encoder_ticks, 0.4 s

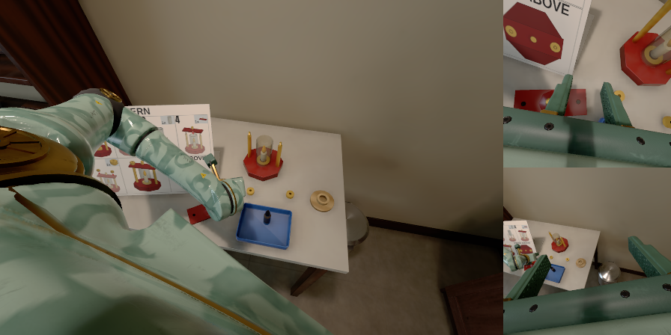R joints 86 67 -30 129 -106 92 -10, 374 -202 1448, 62 60 -50, 74 -67 11, 110. L joints 54 55 -107 123 49 -118 -5, 335 332 914, 46 49 -74, 73 -69 0, 41. Torso joints 458. Base. Head 37 53. Camera 91 44 1487, 48 36 -80, 60 -80 0
3030,2806,1708,3520,838,3096,1930,110,2661,2668,827,3445,2602,711,1989,41,458,0,0,2048,2464,2653

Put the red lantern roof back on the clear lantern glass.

3029,2806,1708,3520,838,3094,1930,110,2548,2631,840,3421,2676,579,2220,41,459,0,0,2048,2463,2653
